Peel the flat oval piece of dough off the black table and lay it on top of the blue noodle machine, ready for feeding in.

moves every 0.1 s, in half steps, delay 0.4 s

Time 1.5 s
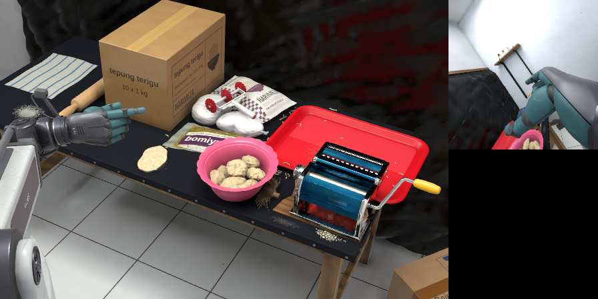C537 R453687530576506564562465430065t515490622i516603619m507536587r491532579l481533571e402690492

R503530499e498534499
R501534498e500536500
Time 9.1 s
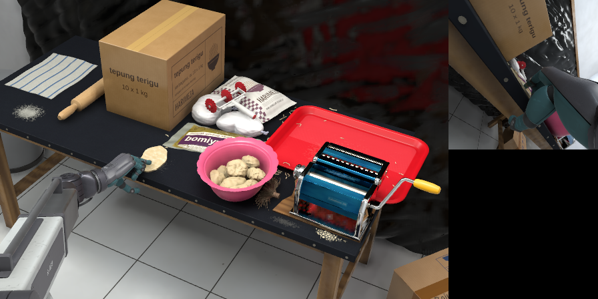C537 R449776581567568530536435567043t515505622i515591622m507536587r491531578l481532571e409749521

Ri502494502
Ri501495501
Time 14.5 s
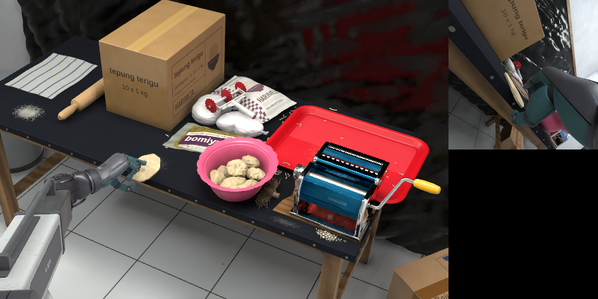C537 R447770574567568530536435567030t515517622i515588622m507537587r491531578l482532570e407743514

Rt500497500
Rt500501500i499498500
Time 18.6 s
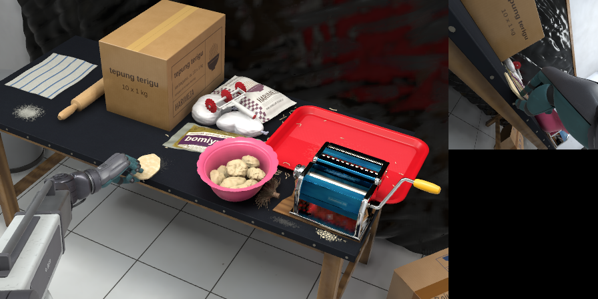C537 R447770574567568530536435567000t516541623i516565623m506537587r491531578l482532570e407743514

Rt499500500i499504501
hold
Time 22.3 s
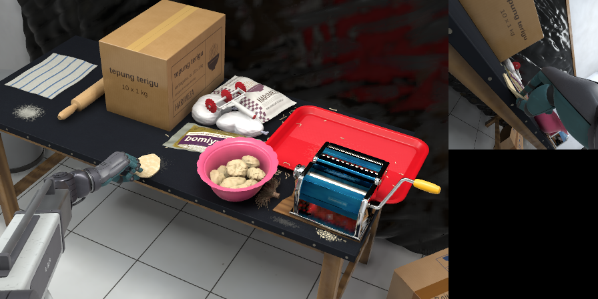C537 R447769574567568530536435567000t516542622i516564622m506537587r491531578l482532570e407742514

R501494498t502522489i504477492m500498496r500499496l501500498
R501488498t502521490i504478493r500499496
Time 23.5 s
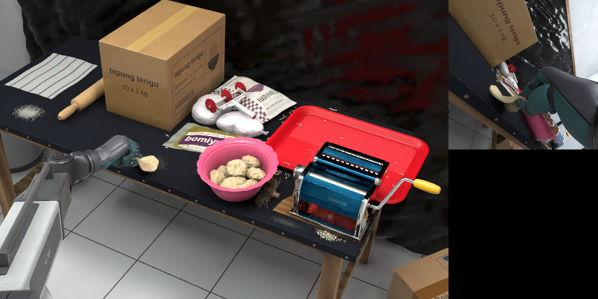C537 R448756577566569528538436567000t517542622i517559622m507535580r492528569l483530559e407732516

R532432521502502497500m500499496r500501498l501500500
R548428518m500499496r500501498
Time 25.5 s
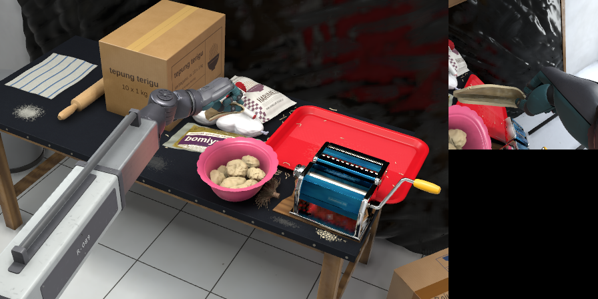C537 R518712576571567519544436562000t517542622i517558622m506533571r492529564l483531556e461696523

R602488476501504498500
R602488476501504498500
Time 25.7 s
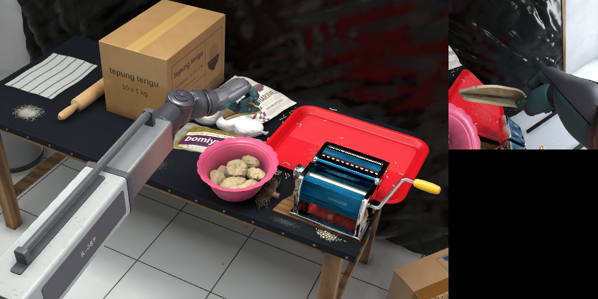C537 R528711574572568517546436561000t517542622i517558622m506533571r492529564l483531556e469694522

R603492479499504497500
R602498484499506497500
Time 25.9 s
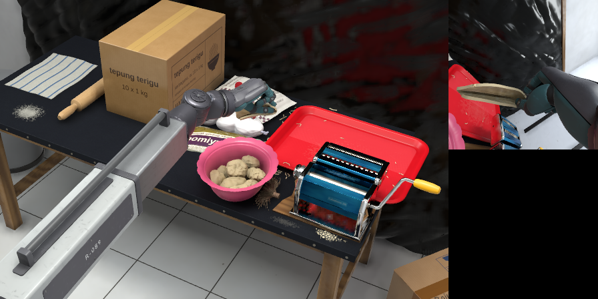C537 R538710571572567516546436561000t517542622i517558622m506533571r492529564l483531556e477694521

R603502486499506497500
R605506490501506498500
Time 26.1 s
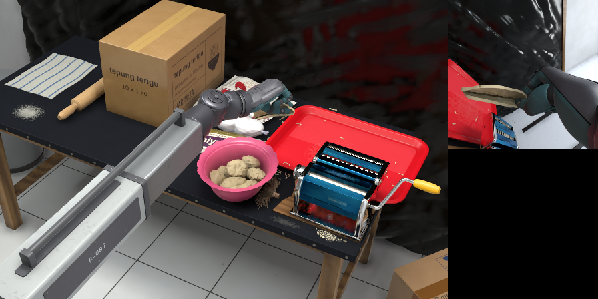C537 R549709569573567516547435560000t517542622i517558622m506533571r492529564l483531556e486693520

R602508491501506498500
R595510494500506500500
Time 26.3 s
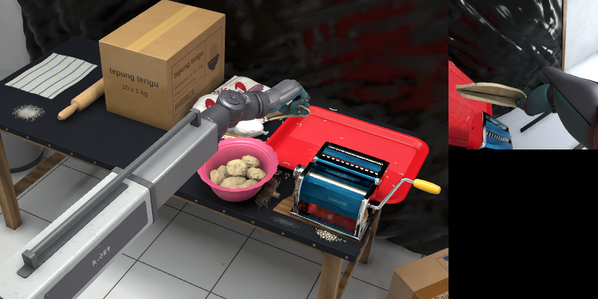C537 R559708567573566514547435560000t517542622i517558622m506533571r492529564l483531556e495692519

R583508495498504499500
R568506495499504497500
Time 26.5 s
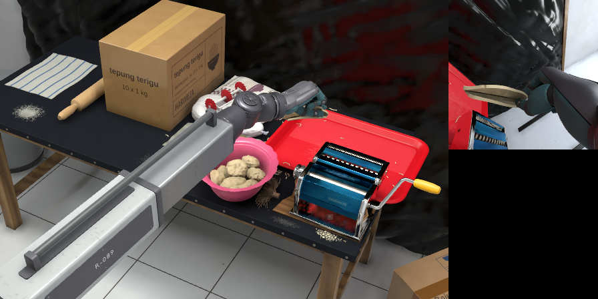C537 R569708565574566513548435559000t517542622i517558622m506533570r492529564l483531556e503692519

R548504496
R530502498500502500500
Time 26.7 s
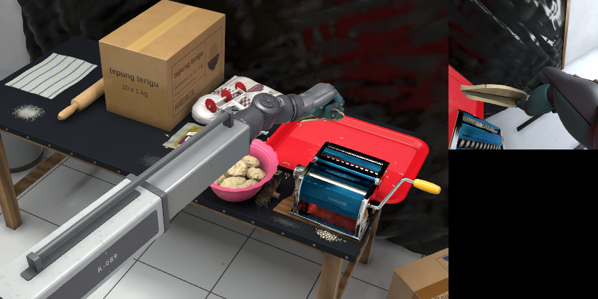C537 R580709565574566511549435557000t517542622i517558622m506533570r492529564l483531556e512693520

R516500501
hold
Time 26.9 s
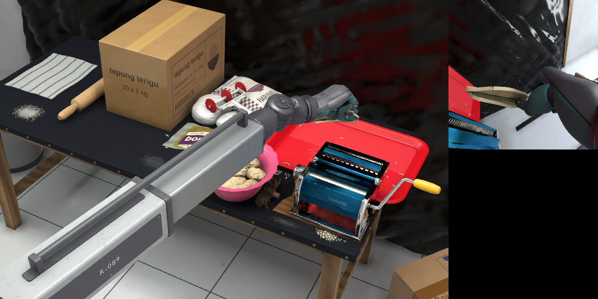C537 R588710564575566510550435557000t517542622i517558622m506533570r492529564l483531556e520694521

R501502498i501490497
hold
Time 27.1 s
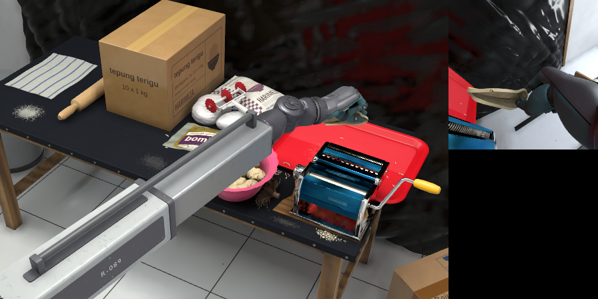C537 R592710564575565509550434557000t517542622i517558622m506533570r492529564l483531556e525695521

hold
hold
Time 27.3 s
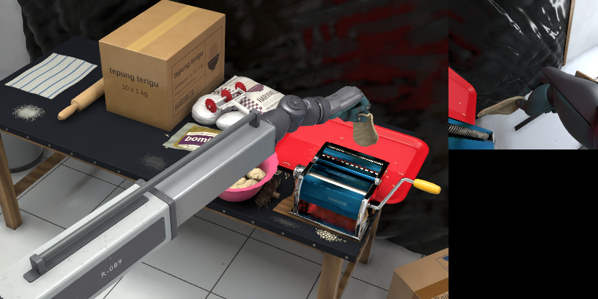C537 R594711564575566509550435557000t517542622i517558622m506533570r492529564l483531556e526694522

hold
hold
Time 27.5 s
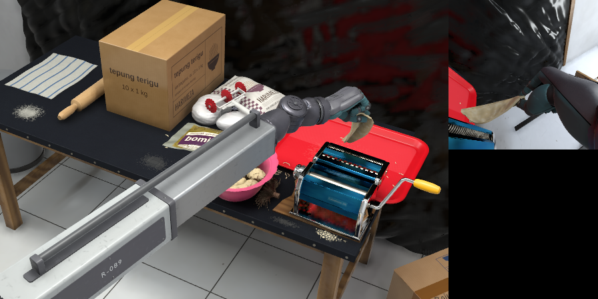C537 R594711564575565509550435557000t517542622i517558622m506533570r492529564l483531556e526695522

hold
hold
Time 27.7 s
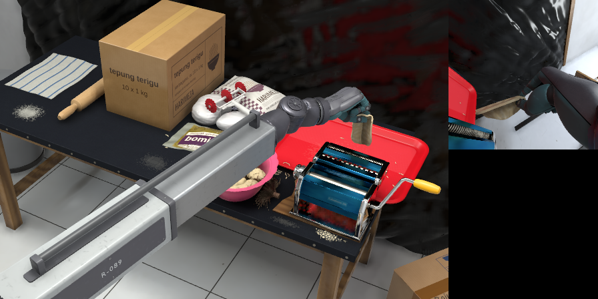C537 R594711564575565509550435557000t517542622i517558622m506533570r492529564l483531556e526695522

hold
hold
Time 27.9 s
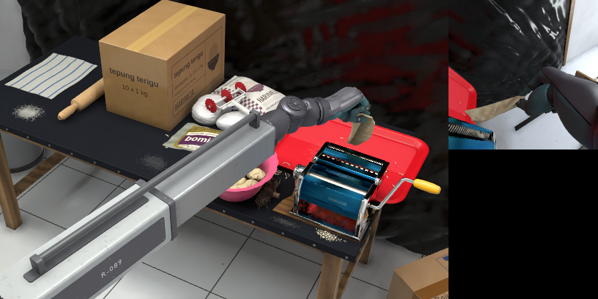C537 R594711564575565509550435557000t517542622i517558622m506533570r492529564l483531556e526695522

hold
hold
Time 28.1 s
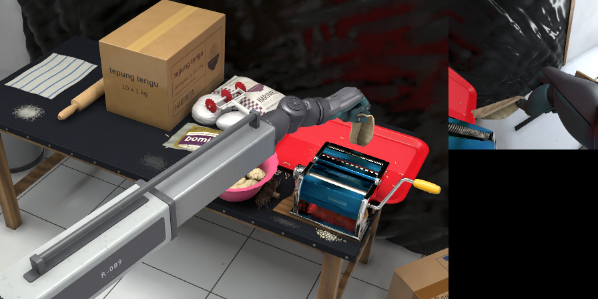C537 R593711564575565509550435557000t517542622i517558622m506533570r492529564l483531556e526695522

hold
hold
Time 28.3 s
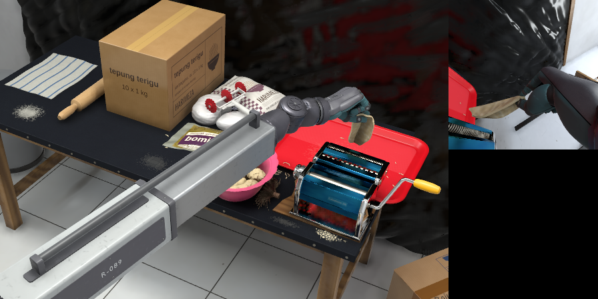C537 R593711564575565509550435557000t517542622i517558622m506533570r492529564l483531556e526695522

hold
hold
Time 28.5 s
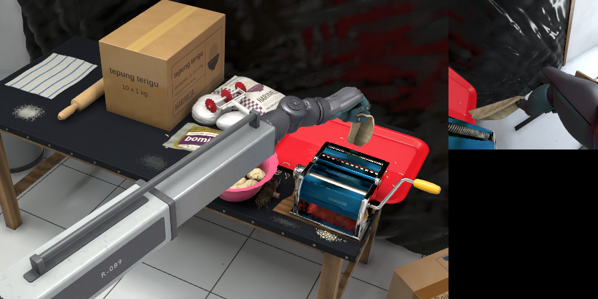C537 R593711564575565509550435557000t517542622i517558622m506533570r492529564l483531556e526695522

hold
hold
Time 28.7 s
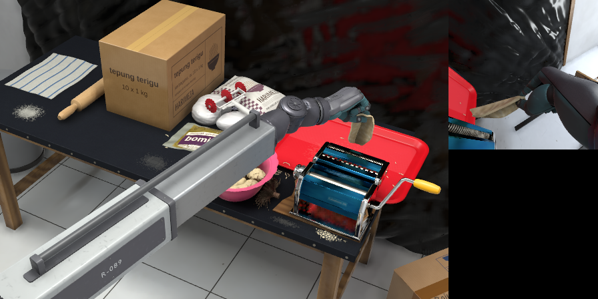C537 R593711564575565509550435557000t517542622i517558622m506533570r492529564l483531556e526695522

hold
hold
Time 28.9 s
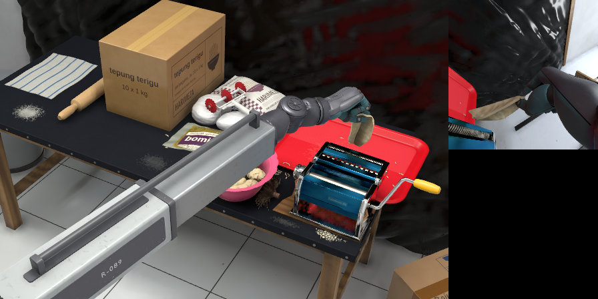C537 R593711564575565509550435557000t517542622i517558622m506533570r492529564l483531556e526695522

hold
hold
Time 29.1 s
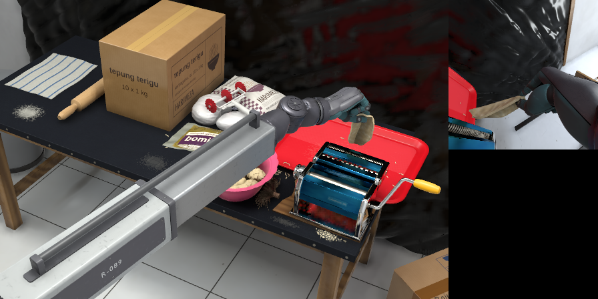C537 R593711564575565509550435557000t517542622i517558622m506533570r492529564l483531556e526695522

hold
hold
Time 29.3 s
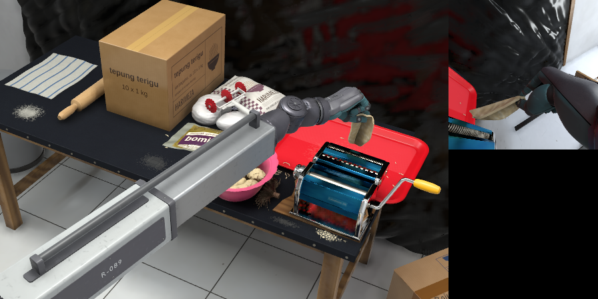C537 R593711564575565509550435557000t517542622i517558622m506533570r492529564l483531556e526695522

hold
R499500494
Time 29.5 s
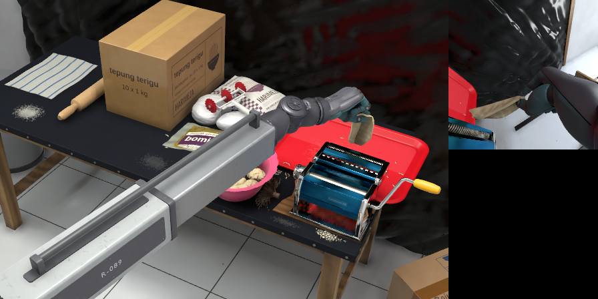C537 R593711564575565509550435557000t517542622i517558622m506533570r492529564l483531556e526695522

R494502487
R488508475
R482514466
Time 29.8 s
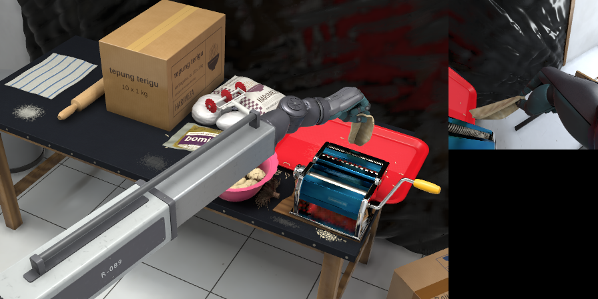C537 R593711564575565509550435557000t517542622i517558622m506533570r492529564l483531556e526695522

R479520460502500501500
R477526458
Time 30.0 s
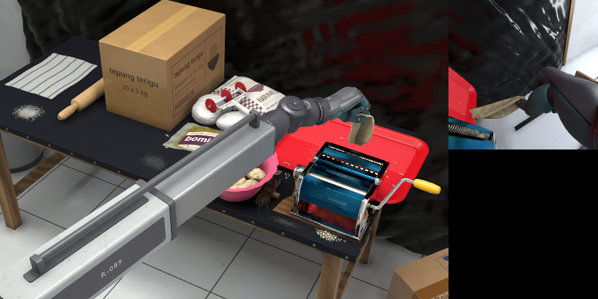C537 R593711564575565509550435557000t517542622i517558622m506533570r492529564l483531556e526695522

R477530458
R478534461499500502500
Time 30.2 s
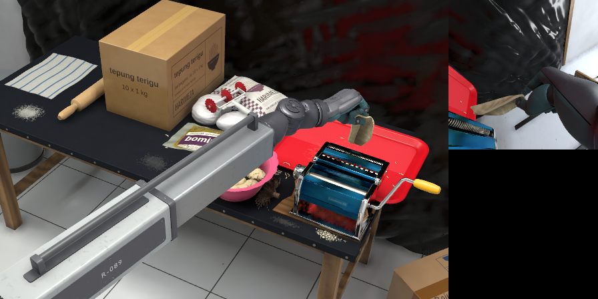C537 R592712561575565509550435557000t517543622i517558622m506533570r492529564l483531556e525696519

R478538464
R480540468
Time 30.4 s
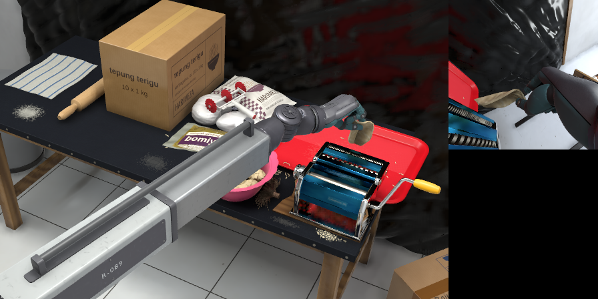C537 R590714558575565509550434556000t517543622i517559622m506533570r492529564l483531556e523698516

R482544469
R484546473
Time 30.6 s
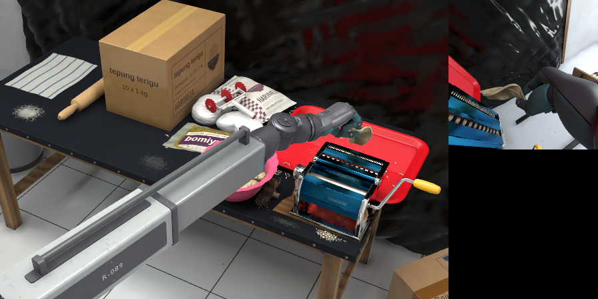C537 R587717554575566509550434556000t517543622i517559622m506533571r492529564l483531556e520700512

R485546476
R487540480
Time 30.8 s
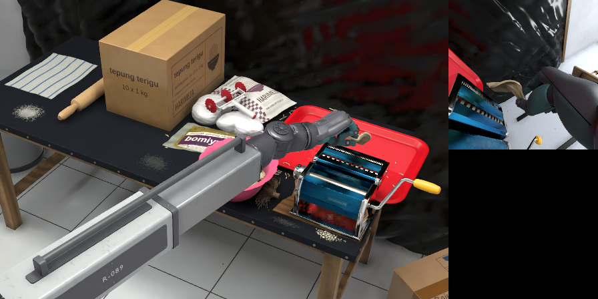C537 R585721550575566509550435556000t517543622i517559622m506533571r492529564l483531556e518703508

R491530485
R495520489
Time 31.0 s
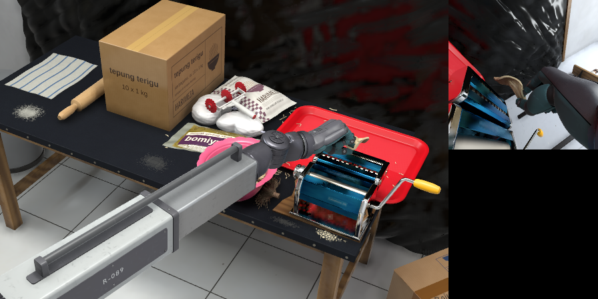C537 R583725547575566509550435556000t517543622i517559622m506533571r492529564l483531556e516707505

R499508494
hold
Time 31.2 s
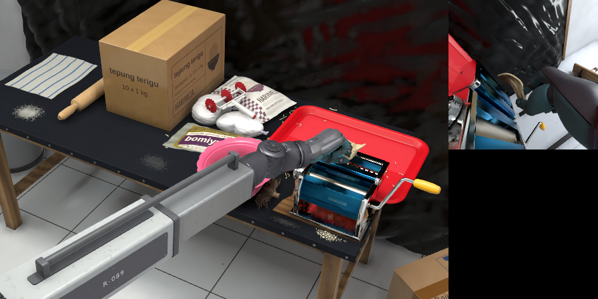C537 R581730545575566509550435556000t517543622i517559622m506533571r492529564l483531556e514711503

hold
hold
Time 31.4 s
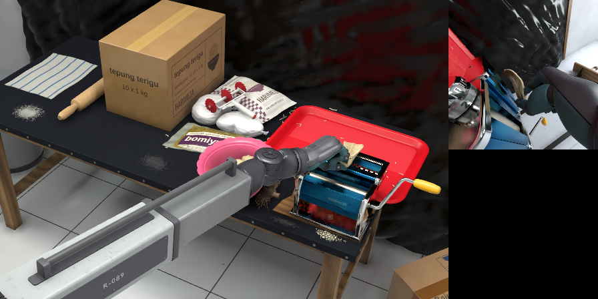C537 R580733543575566509551435556000t517543622i517559622m506533571r492529564l483531556e513714501

R499500494
R497500491
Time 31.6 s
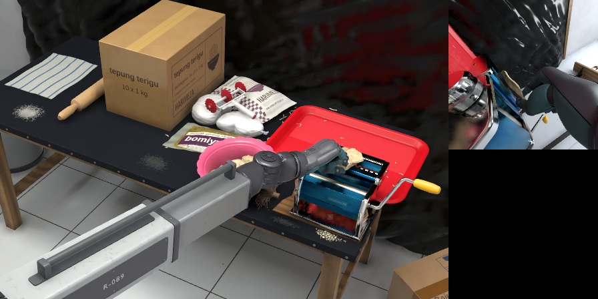C537 R580735542575566509551435557000t517543622i517559622m506533571r492529564l483531556e513715501

R493500488
R495498489
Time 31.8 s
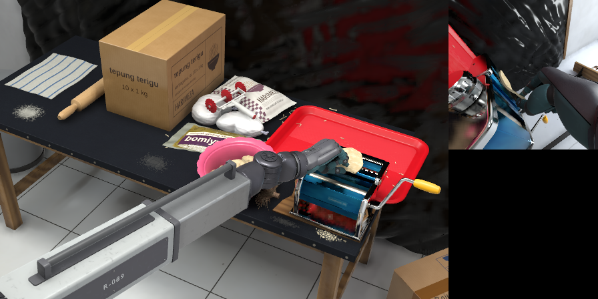C537 R580735542575566509551435557000t517543622i517559622m506533571r492529564l483531556e513715501

R497498493
R501500496
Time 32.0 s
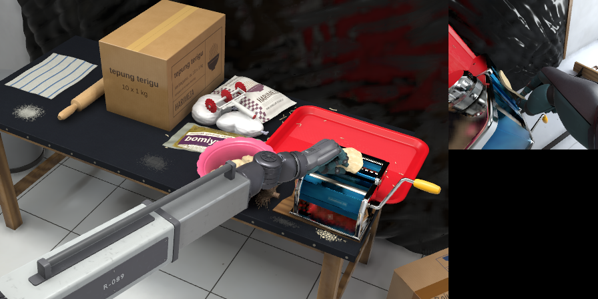C537 R580735542575566509551435557000t517543622i517559622m506533571r492529564l483531556e513715500

hold
hold
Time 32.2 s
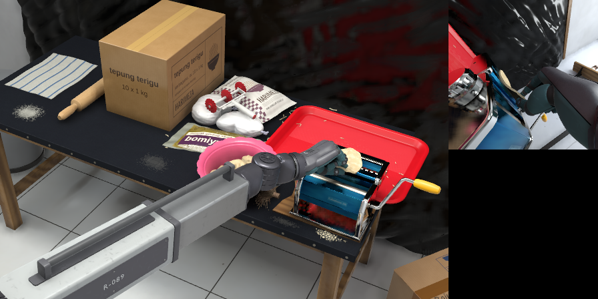C537 R579735541575566509551435557000t517543622i517559622m506533571r492529564l483531556e512715499

hold
hold
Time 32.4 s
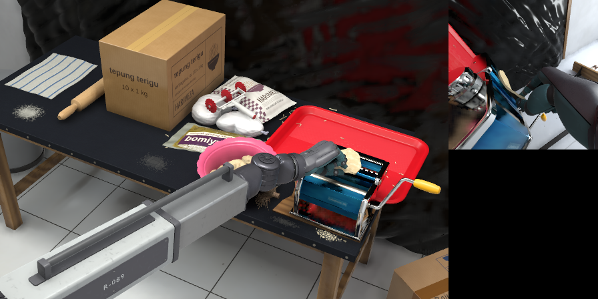C537 R579735540575566509551435557000t517543622i517559622m506533571r492529564l483531556e512715499

R501498498t500511495
R499496497t499501498i500498499m500500502r500500502l500500502
R498496496t498482501i499514501m500501509r499501506l500500508
R499496494t499471500i499525501m500502513r499502512l500501509
Rt499469500i499524501m500501507l499501511
R499496494m500501503r500502507
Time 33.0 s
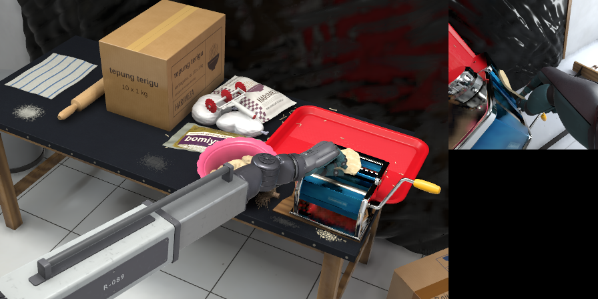C537 R579735540575566509551435557000t517543622i517559622m506533571r492529564l483531556e511715499

R497494491t500491499m500501503r500501503
R492492483t500491500m500502506l500501502
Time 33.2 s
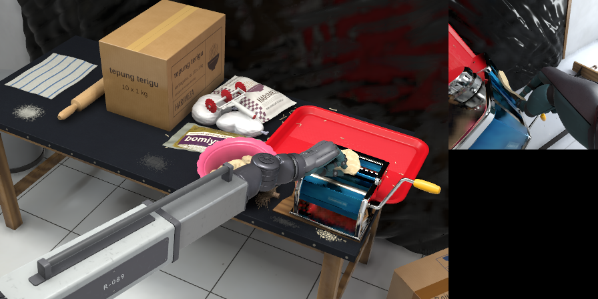C537 R578734540575566509551435557000t516539622i516561622m506533574r492529567l483531559e511715498

R487486472499500502500t500491500l500501502
R481480463t499489500
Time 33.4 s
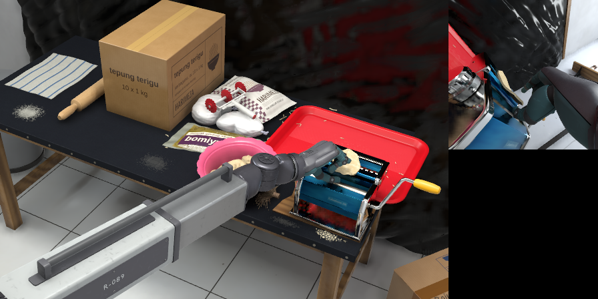C537 R578734539575566509551435557023t515519623i516580623m506534582r491530575l483532565e511714498

R480468461t500495500
R483454465t500501500
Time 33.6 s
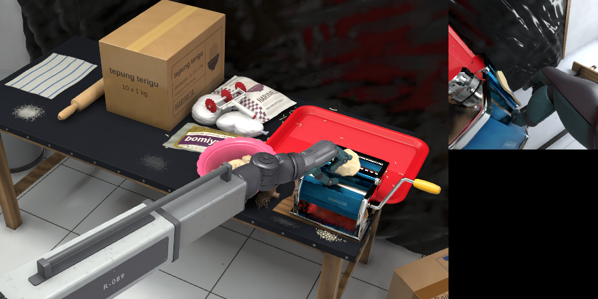C537 R578733539575566509551435557029t515516622i515584623m507535582r491531578l482532569e511714497

R483438465t500503500
R483428465501502498500
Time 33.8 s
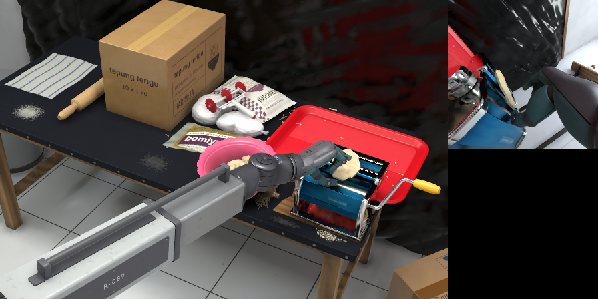C537 R577732536574566509551435557034t515512622i515585623m507536586r491532578l482532570e509712495

R483428467
R486438474
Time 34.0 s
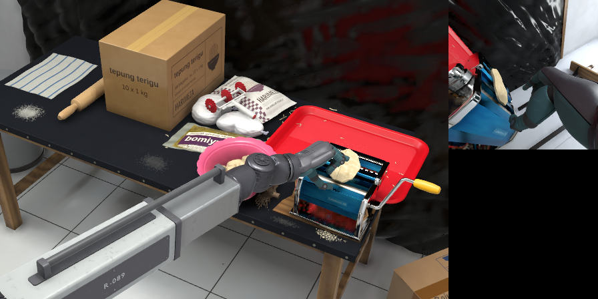C537 R574729532574567509551436557039t515507622i515585623m507536587r491532578l482533570e507710491

R492456480
R494472487501500498500
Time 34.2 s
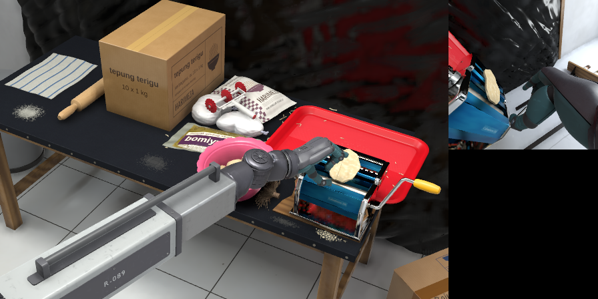C537 R572723529574567509551436557037t515509622i515585623m506536587r491532578l482533570e505704488

hold
R501496498
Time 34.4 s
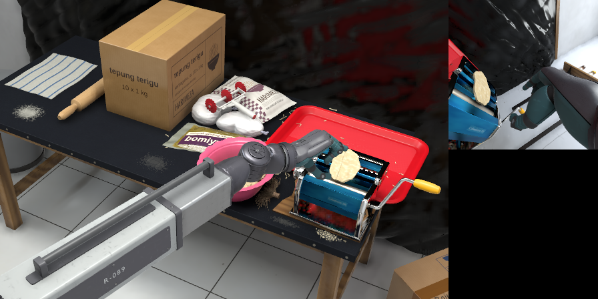C537 R570715525575566509551435556036t515509622i515585623m506536587r491532578l482533570e503698485

hold
hold
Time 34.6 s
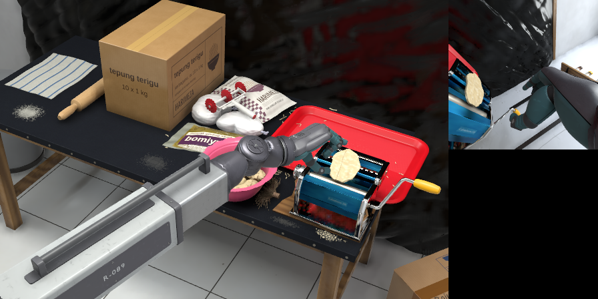C537 R569710523575566509551435556036t515509622i515585623m506536587r491532578l482533570e501694483

R501500498
hold
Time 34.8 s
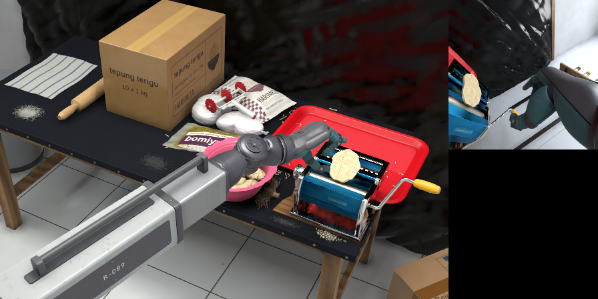C537 R569708523575565509550434556036t515509622i515585623m506536587r491532578l482533570e501693482

hold
hold
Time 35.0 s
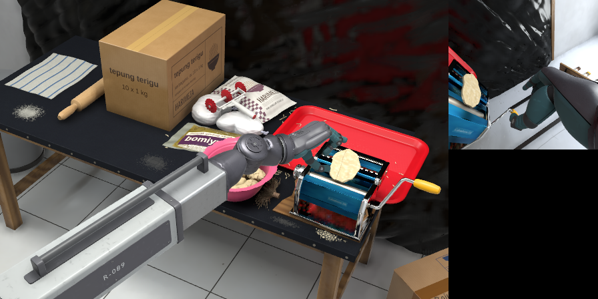C537 R569708523575565509550434556036t515509622i515585623m506536587r491532578l482533570e501693482

hold
hold
